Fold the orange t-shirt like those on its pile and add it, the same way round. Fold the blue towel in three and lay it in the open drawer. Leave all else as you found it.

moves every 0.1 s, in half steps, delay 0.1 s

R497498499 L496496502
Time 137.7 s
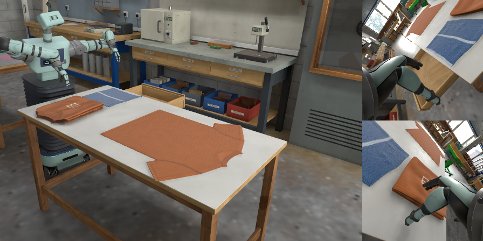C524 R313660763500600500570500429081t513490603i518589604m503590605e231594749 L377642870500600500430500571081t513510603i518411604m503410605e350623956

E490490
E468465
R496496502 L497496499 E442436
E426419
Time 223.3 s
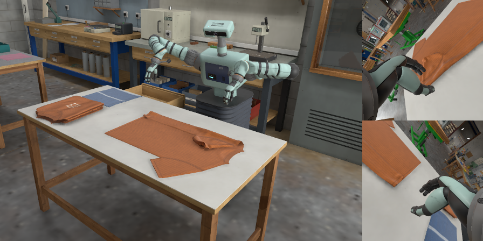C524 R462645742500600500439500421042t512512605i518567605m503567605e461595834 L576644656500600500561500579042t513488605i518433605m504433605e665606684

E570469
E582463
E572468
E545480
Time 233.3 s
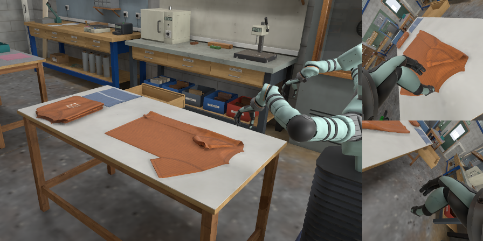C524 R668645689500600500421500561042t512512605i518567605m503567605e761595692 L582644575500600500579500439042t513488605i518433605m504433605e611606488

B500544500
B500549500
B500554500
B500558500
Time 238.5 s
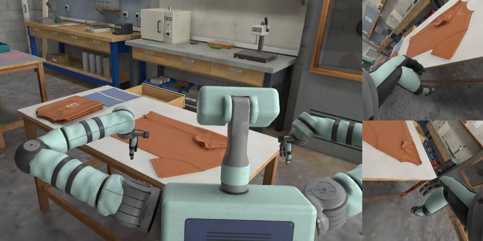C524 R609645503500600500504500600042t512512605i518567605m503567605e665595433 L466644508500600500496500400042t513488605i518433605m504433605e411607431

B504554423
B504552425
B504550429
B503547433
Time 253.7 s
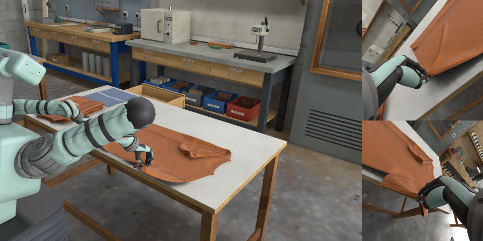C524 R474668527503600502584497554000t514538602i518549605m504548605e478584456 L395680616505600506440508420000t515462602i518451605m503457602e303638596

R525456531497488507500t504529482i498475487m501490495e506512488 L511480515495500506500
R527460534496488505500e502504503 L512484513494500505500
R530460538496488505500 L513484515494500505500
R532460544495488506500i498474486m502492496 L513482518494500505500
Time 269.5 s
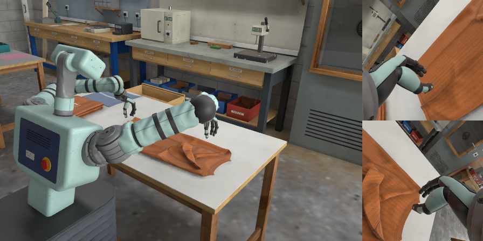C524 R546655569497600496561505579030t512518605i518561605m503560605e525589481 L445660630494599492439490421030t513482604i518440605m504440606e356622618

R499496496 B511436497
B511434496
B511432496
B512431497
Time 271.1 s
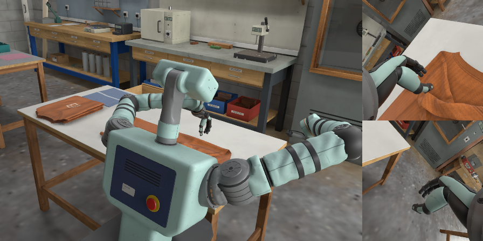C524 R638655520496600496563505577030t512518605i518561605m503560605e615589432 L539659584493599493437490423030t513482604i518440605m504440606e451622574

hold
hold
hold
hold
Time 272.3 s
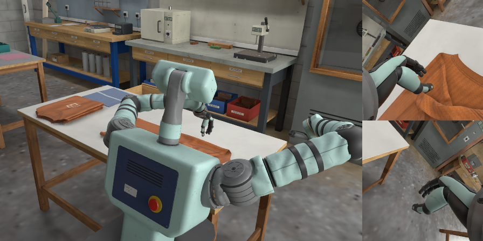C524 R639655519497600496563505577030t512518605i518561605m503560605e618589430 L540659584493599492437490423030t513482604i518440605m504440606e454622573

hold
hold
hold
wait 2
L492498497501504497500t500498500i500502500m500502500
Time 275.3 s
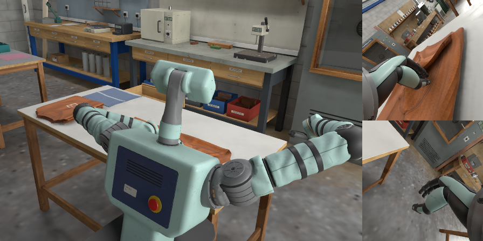C524 R639655519497600496563505577030t512518605i518561605m503560605e618589431 L509687576529596507407530478003t512469604i518453605m504453605e407627555

L504496498
L506496499t500506500i500496500m500495500
L506496499i500497500m500497500
L506496499t501509500i500494500m500495500
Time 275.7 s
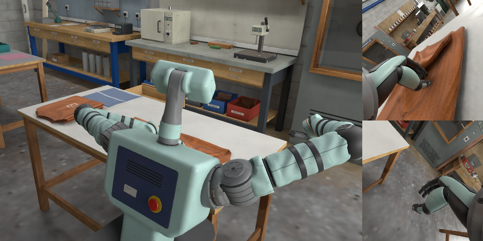C524 R639655519497600496563505577030t512518605i518561605m503560605e618589431 L510687577529596507407530478012t512473604i518449605m504448605e408628555

L506494499t500506500i500497500m500498500
L505494498t500510500i500494500m500494501
L505496498t500507500i500497500m500497500
L506496499t501511500i500493500m500493500
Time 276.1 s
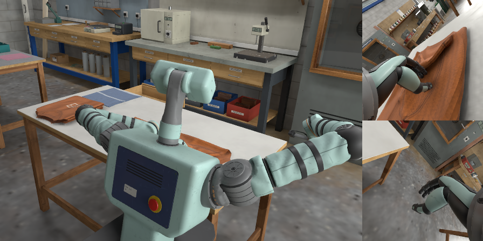C524 R639655519497600496563505577030t512518605i518561605m503560605e618589431 L512687577529596507407529478025t512481604i518443605m504443605e409629556

L504496500t501507500i500497500m500497500
L504496498t501510500i500493500m500493500
L504496498t500507500i500497500m500496500
L506494499t500511500i500493500m500492500
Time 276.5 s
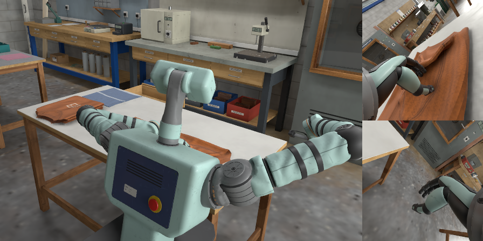C524 R639655519497600496563505577030t512518605i518561605m503560605e618589431 L513686577529596507407530478038t513488604i518437605m503438605e410630557

L506494499t500507500i500497500m500496500
L506496499t500510500i500493500m500493501
L504496500t500506500i500496500m500496501
L504496500t500509499i500493500m500493500
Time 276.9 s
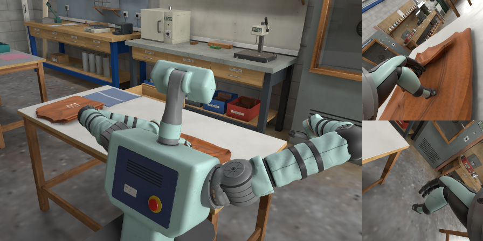C524 R639655519497600496563505577030t512518605i518561605m503560605e618589431 L515686578529596507407529478052t513496604i518431606m503431605e411631557

L504496500m500496500
L504496500t500509499i500493500m500494500
L506496499i500496500m500496500
L506496499t501508500i500494500m500494500
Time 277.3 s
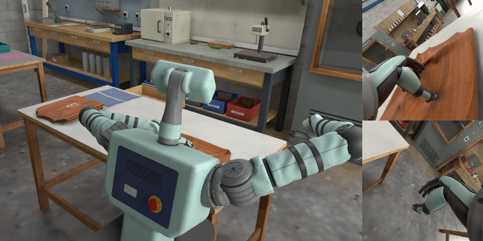C524 R639655519497600496563505577030t512518605i518561605m503560605e618589431 L516685578528596507407529478066t513503603i518424606m503425606e412632558

L504496498t501505500
L504494498t500507499i500494500m500494500
L506494499t500505499
L506496499t500506498i500495500m500494500
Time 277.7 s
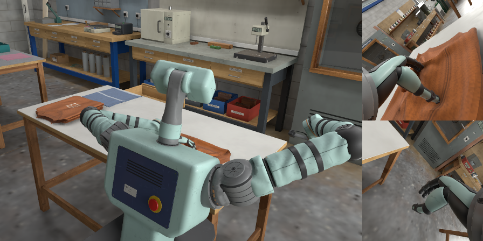C524 R639655519497600496563505577030t512518605i518561605m503560605e618589431 L517685578528596507407529478079t513510603i518418606m503418606e412632558

L506496499
L506494499t500505498i500495499m500494500
L504494498t500502499
L502496499t500498501
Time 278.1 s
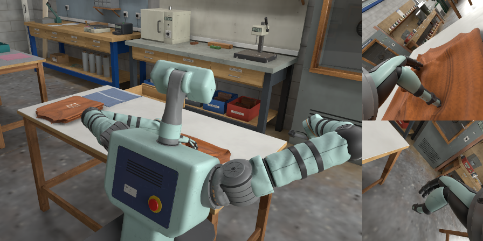C524 R639655519497600496563505577030t512518605i518561605m503560605e618589431 L519684579529596507407529478081t513515602i518412605m503412606e414633559

Lt500496502
hold
Lt500497501
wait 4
L500498496
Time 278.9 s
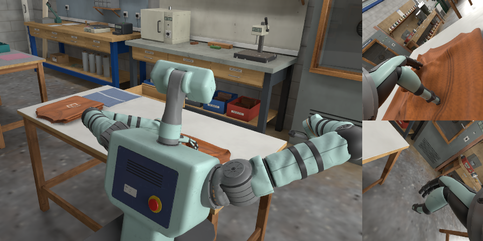C524 R639655519497600496563505577030t512518605i518561605m503560605e618589431 L519684579529596507407530478081t513510603i518412605m503411606e414633559

hold
hold
hold
L499484498m500500499
L501472497t500499500i499500500m500501499
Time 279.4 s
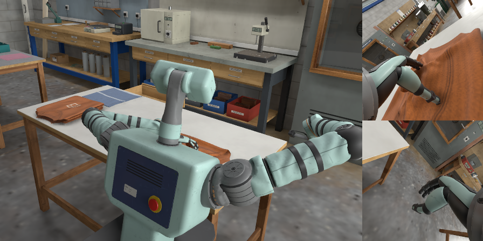C524 R639655519497600496563505577030t512518605i518561605m503560605e618589431 L519685579529596507407530478081t513510603i518412605m503411606e414634559

L501460497
L502454499i500501500m500501500
L504458498
L505468498t500498501i500502500m500503500
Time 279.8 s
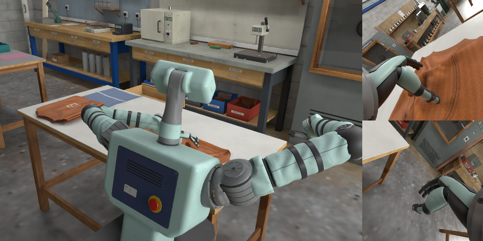C524 R639655519497600496563505577030t512518605i518561605m503560605e618589431 L520677579529596507407530478081t513509603i517412605m503412605e414629560

L509482500500502500500
L514494502499506503500t500495501i500503500m500503500
L524496505501508506500t500495501i500503501m500501500
L533496505501512508500t500489502i500507502m500503501
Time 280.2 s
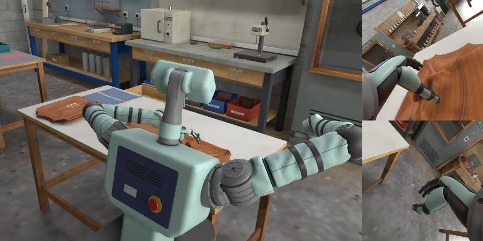C524 R639655519497600496563505577030t512518605i518561605m503560605e618589431 L521673579528596507407529479081t513508604i517414605m503414605e416628561

L543498507501516508500t499498500i500502500m500501500
L548498509502518510500t500490502i500508501m500504501
L553496511501520513500t500503499i500499499m500502500
L558496512502522514500t500500499i500503500m500505500
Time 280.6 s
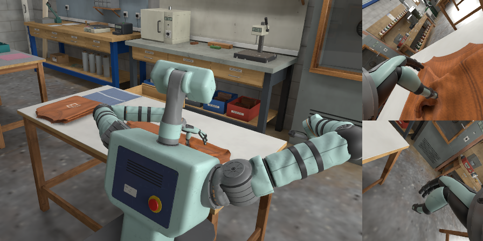C524 R639655519497600496563505577030t512518605i518561605m503560605e618589431 L531674581522598504403522491069t513500606i517420606m503417605e426632566

L562496512504524514500i500501499
L563496514504524514500t500499499i500503500m500505500
L562498512503524516500t500497500i500503500m500505500
L562496512503524516500t500496500i500504500m500505500
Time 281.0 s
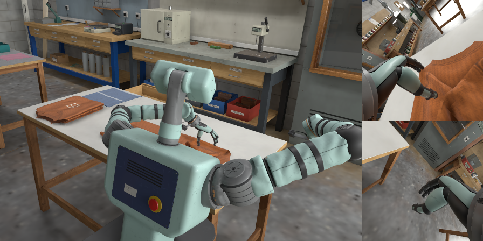C524 R639655519497600496563505577030t512518605i518561605m503560605e618589431 L544674585511599502401511509065t513500605i517423605m503422605e445635571

L562496512502522514500t500495500m500505500
L560496511503522512500i500504500m500505500
L552498510503520512500t500496500i500503500
L546498510503518512500t500496500i500504500m500504500
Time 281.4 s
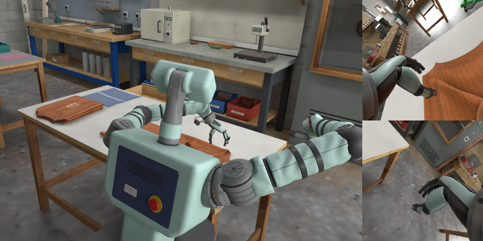C524 R639655519497600496563505577030t512518605i518561605m503560605e618589430 L558674588500600502404500527055t513495605i517427605m503428605e467634571

L539496509504516509500t500496500i500504500m500503500
L531496506503512507500t500496500i500505500m500505500
L521496504502508505500t500496500
L512496501502506504500t500496500m500502500
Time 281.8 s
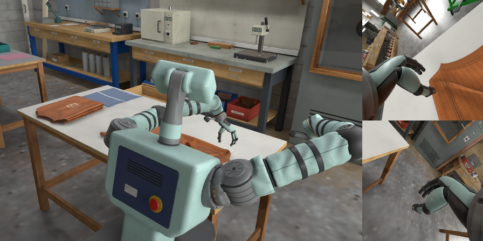C524 R639655519497600496563505577030t512518605i518561605m503560605e618589430 L567674590492600503408492539046t513491605i517432606m503432605e485631566

Lt501485498i500509499m500505499
L497498499t500499500i500501500m500501500
Li500499500m500499500
Lm500498500
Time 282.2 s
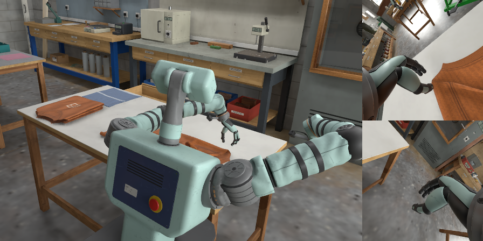C524 R639655519497600496563505577030t512518605i518561605m503560605e618589430 L569674590491600504410490542031t513481604i517439605m503436605e490630564

hold
Lt500501500
hold
L495496498
hold
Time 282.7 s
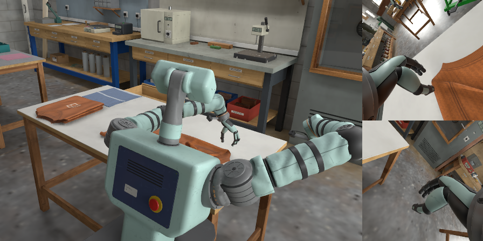C524 R639655519497600496563505577030t512518605i518561605m503560605e618589430 L569674590491599504410490542040t513487605i517435605m503435605e489631564

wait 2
R496496500
R487496506502502505500
R472498517508504514500
R455498527513508525500e501506517
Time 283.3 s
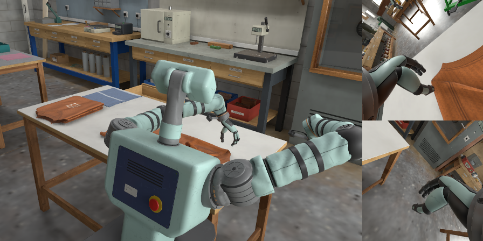C524 R638655519495600497564506577030t512518605i518561605m503560605e618589431 L568674590491600504410490542040t513487605i517435605m503435605e489631565

R436496537518512536500e499502522
R418490547523518547500e500504524
R404484556526522558500e501510528
R392476563526526569500e499510533
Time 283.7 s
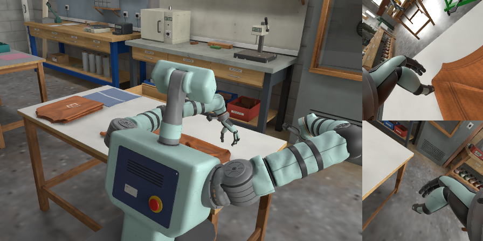C524 R624654528470595511568513572030t513518605i518561605m503560605e618589434 L568674590491600504410490542040t513487605i517435605m503435605e489630565

R385466566523532582500e500514535
R381452568522538593500e501518537
R383442567517544602500e500520539
R391432566510548611500e499522542
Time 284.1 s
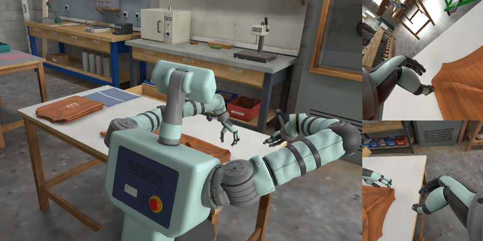C524 R599646544428559538567544559030t513518605i518561605m503560605e617591440 L568674590491600504410490542040t513487605i517435605m503435605e489631565

R406430564504552621500e500530544
R422432561493554628500e498532540
R442444556485556634500e498532545
R457458552475556636500
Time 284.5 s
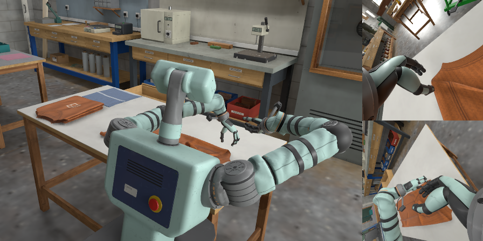C524 R578630559428490569525588539030t513518605i518561605m503561605e616595449 L568674590491600504410490542040t513487605i517435605m503435605e489631565

R469480542464556636500
R475502533457556635500
R475526522451554631500
R469546509446552625500e492538536
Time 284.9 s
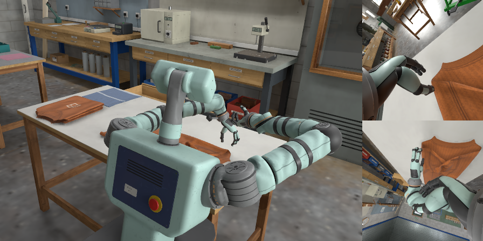C524 R573625570493469595444580522030t513518605i518561605m503561605e615600458 L568674590491600504410490542040t513487605i517435605m503435605e489631565

R459560496438550617500e489534535
R448568482434548608500e486532537
R440568468433546600500e486530532
R433564458432542589500e488528527
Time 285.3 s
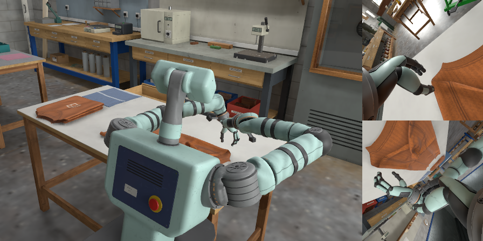C524 R566640570535530589406519530030t513518605i518561605m503561605e613608465 L568674590491600504410490542040t513487605i517435605m503435605e489631565

R427554449434536578500e487524525
R427546445438532567500e488524523
R433534442441526555500e488522518
R440524444448522545500e489520516
